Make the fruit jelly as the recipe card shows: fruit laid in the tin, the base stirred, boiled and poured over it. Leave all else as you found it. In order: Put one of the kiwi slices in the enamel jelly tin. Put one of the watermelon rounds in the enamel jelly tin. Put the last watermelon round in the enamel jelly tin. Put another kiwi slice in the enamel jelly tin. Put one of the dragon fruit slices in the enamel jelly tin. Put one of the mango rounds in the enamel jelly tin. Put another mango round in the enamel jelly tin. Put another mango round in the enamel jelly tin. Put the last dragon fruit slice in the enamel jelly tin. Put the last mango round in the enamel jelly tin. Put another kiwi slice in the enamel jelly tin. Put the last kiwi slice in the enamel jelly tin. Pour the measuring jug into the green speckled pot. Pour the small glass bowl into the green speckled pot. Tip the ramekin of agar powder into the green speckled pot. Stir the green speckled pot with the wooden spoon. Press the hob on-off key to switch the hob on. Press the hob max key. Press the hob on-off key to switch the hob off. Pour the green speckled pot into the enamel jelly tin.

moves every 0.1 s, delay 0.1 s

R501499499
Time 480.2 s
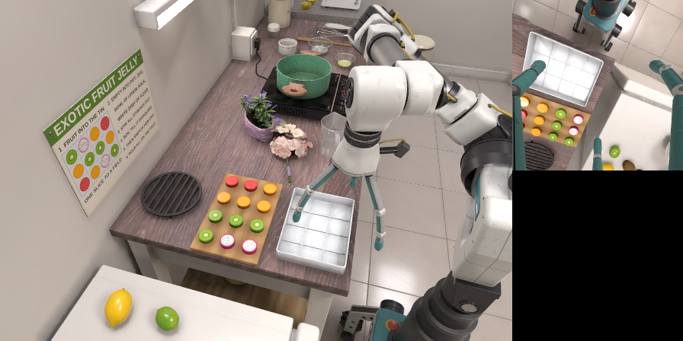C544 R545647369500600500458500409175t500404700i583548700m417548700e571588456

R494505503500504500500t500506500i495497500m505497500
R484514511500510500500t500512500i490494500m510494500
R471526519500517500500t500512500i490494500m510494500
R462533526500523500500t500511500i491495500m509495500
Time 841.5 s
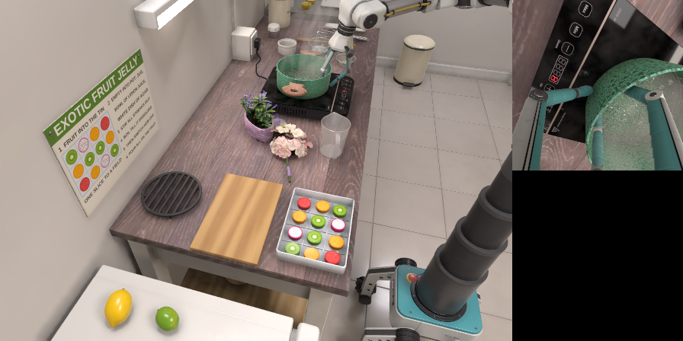C544 R568679556483598506406482529019t500486700i514508700m485509699e672596555

Rt500502500i495497500m504498500
Rt500500499i495497500m504498500
Rt500500499i495497500m504497500
Ri495497500m504497500
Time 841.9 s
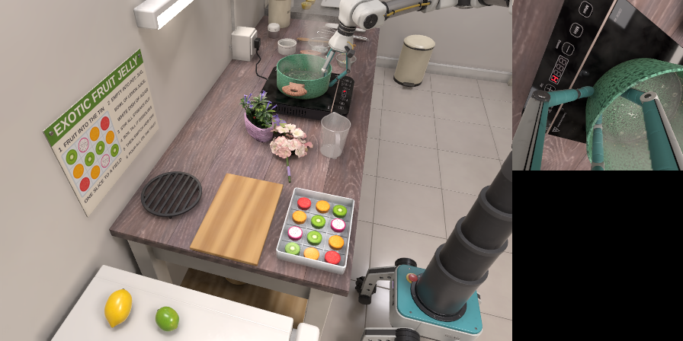C544 R568679556483598506406482529010t500487699i508504700m489506699e672596555

Rt500501500i495497500m504497500
Rt500500501i496498500m504498500
Rt500501500m504498500
Rt500500499m505498500
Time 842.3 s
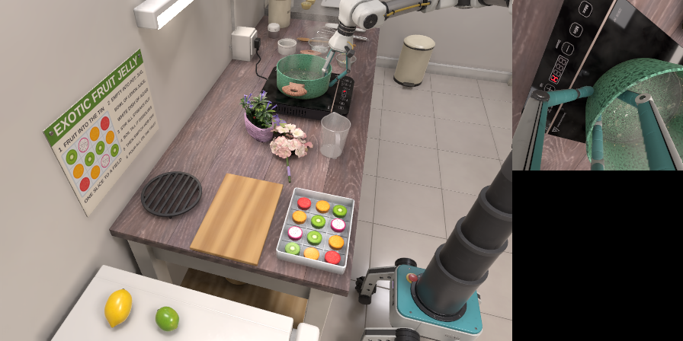C544 R568679556483598506406482529005t500486700i504502700m493504700e672596555

Rt500503499i498499499m502499499
Rt500514495i484491492m515492493
Rt500526490i469483482m529483483
Rt500534484i458477472m540478474
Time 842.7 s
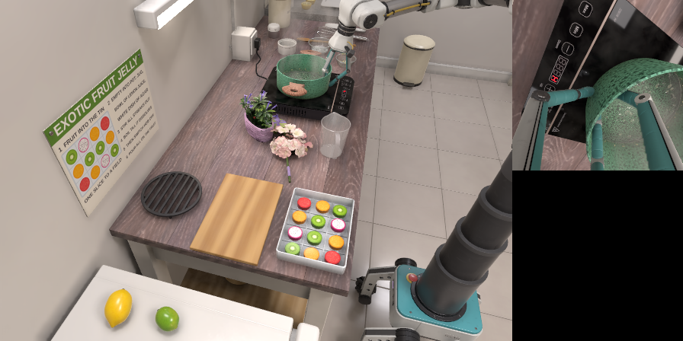C544 R569679556483598506406482529000t500490699i503501699m495501699e672596555

hold
hold
hold
Rm536479477
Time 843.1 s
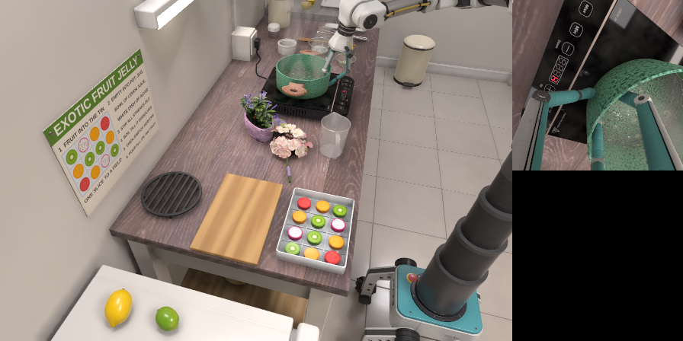C544 R568679556483598506406482529000t500491698i501501699m497501697e672596555

hold
R501493498
R501489498
R501483498500500501500
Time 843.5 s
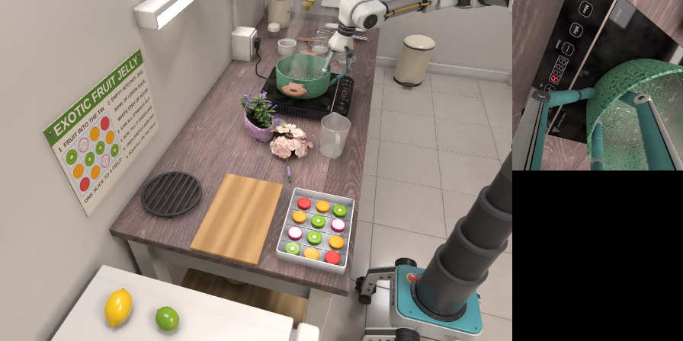C544 R569678556483598506406482529000t500491698i501501699m497501698e672595555

R501480498501500503500
R502476498501500504500
R503474498502500505500
R502472498502500507500i460478473
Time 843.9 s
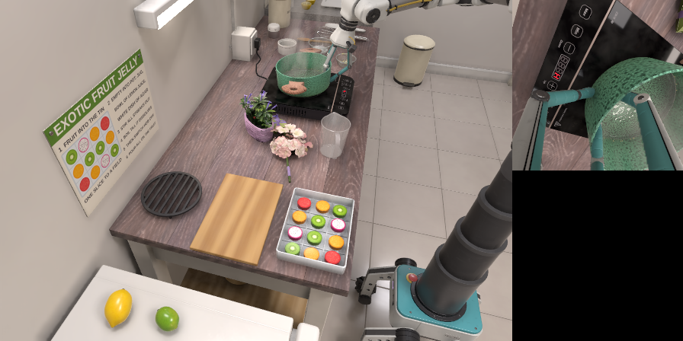C544 R569672556482598506406481529000t500489698i503499699m497500697e674593556

R502473497502500507500
R502479497502500506500
hold
hold
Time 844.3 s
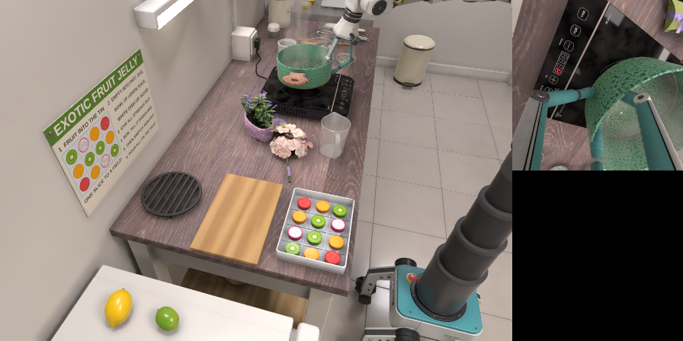C544 R569666556478597507407477529000t500489698i503499699m497500697e677591556

hold
R501494499501500505500
hold
R501494498502500506500
